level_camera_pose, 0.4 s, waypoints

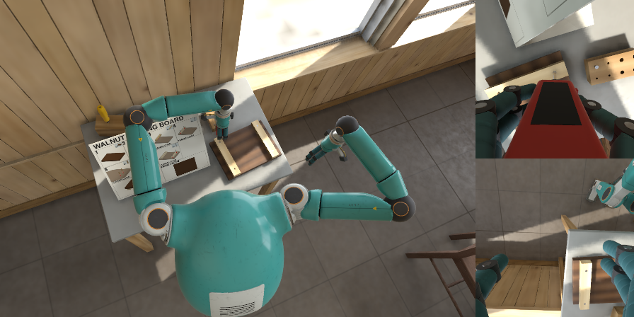R 445 1123 491, 0 100 0, -88 0 -47, 110, tips 0 -64 146, 12 63 146, -12 63 147. L 43 1185 612, 0 100 1, -10 -1 100, 35, tips 0 27 145, 12 -26 146, -12 -26 146. Base. Camera 1359, 9 92 38, 100 -9 0
R611781373500600500412500453110t500500500i500500500m500500500 L511796403500600501490499600035t500500500i500500500m500500500 B500500500

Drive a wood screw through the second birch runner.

R611781373499600500412499453110i500500501 L510800403500600500492500600020t500468486i500526491m500526491
